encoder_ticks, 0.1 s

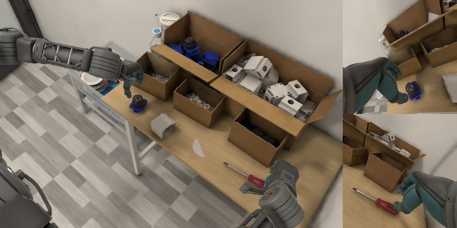R joints 2 64 -4 81 89 -39 -23, 561 -552 775, 21 16 -97, 97 9 23, 26, tips 16 30 123, 21 68 125, 4 73 125, -12 74 122. L joints 58 10 -73 94 21 -101 87, 534 -34 812, 0 0 -100, -95 -32 0, 53, tips 15 -13 124, 23 -81 125, 6 -81 125, -10 -40 66. Torso joints 249. Base. Camera 91 -573 1579, 46 39 -80, 65 -76 0
2075,2777,2007,2969,3063,1605,1789,26,16,30,123,21,68,125,4,73,125,-12,74,122,2705,2166,1214,3117,2282,895,3039,53,15,-13,124,23,-81,125,6,-81,125,-10,-40,66,249,0,0,2048

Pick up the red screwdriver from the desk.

2082,2742,2002,2937,3079,1616,1729,37,15,21,124,21,73,125,4,73,125,-12,74,122,2688,2165,1201,3099,2266,919,3050,53,15,-12,124,24,-81,125,7,-82,125,-10,-40,66,251,0,0,2048
